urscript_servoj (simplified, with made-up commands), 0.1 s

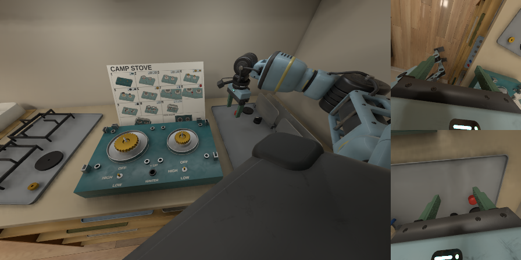R joints 103 76 -79 93 -91 92 -53, 465 -501 85, 0 2 -100, 94 -34 -1, 78. L joints 130 71 -84 125 -72 105 -58, 368 329 221, 0 0 -100, 91 -41 0, 96. Torso joints 441. Base. Head -36 46. Camera 160 -48 474, 56 -41 -72, -59 -81 0
right: servoj([1.8059, 1.3221, -1.3819, 1.6271, -1.5903, 1.5987, -0.9239])
right: rq_move(75)
left: servoj([2.2750, 1.2425, -1.4640, 2.1772, -1.2524, 1.8367, -1.0085])
left: rq_move(31)
set_torso([0.441])
set_base([0.000, 0.000, 0.0000])
set_head([-0.6316, 0.8021])

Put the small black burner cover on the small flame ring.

right: servoj([1.8031, 1.3408, -1.4192, 1.4862, -1.5913, 1.5557, -1.0215])
left: servoj([2.2689, 1.2428, -1.4683, 2.1775, -1.2569, 1.8327, -1.0101])
set_torso([0.442])
set_base([0.000, 0.000, -0.0001])
set_head([-0.6291, 0.8020])
